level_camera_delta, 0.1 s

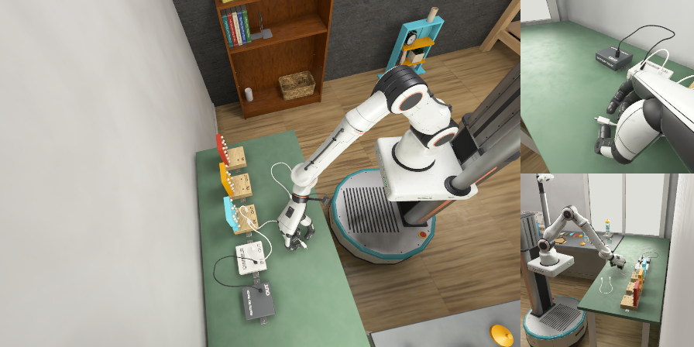R 58 1023 256, 31 87 -39, -79 1 -62, 12, tips 25 43 154, 25 90 156, 9 62 105, -14 57 94, -30 55 84. Base. Camera 1818, -10 86 50, 99 12 0

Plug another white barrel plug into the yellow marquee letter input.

R499503497500500500499t500500500i500500500m500500500r500500499l500500499 B500500500
